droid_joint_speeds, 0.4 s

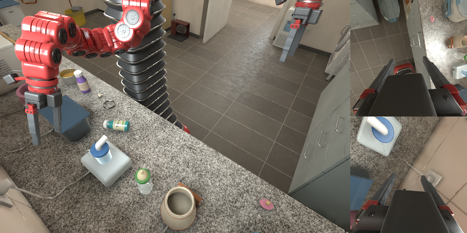R joints 64 13 31 27 62 -37 -79, 225 -716 256, 13 -44 -89, 44 -78 45, 71. L joints 17 35 -23 6 16 -37 30, 679 -65 395, 14 -18 -97, -13 -98 17, 80. Torso joints 870. Camera 705 -738 703, -38 53 -76, 79 61 3

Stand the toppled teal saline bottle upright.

[0.33, -0.12, -0.05, 0.08, 0.24, -0.04, 0.06, 0.11, 0.00, 0.00, 0.00, 0.00, 0.00, 0.00, 0.00, 0.00, 0.000]
